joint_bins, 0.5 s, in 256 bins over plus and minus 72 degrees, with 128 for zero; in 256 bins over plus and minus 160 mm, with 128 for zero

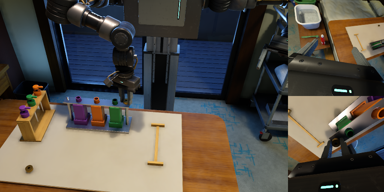R joints 100 15 -111 107 -69 4 24, 479 -112 160, 0 0 -100, -39 -92 0, 26. L joints 58 93 -45 129 -50 -1 -75, 479 429 347, 69 -34 -64, -42 -91 3, 110. Torso joints 783. Base. Camera 1289 56 820, -79 -9 -61, -12 99 1

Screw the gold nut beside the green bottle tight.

128 128 128 128 129 128 231 37 128 128 128 128 129 128 128 255 129 128 128 128
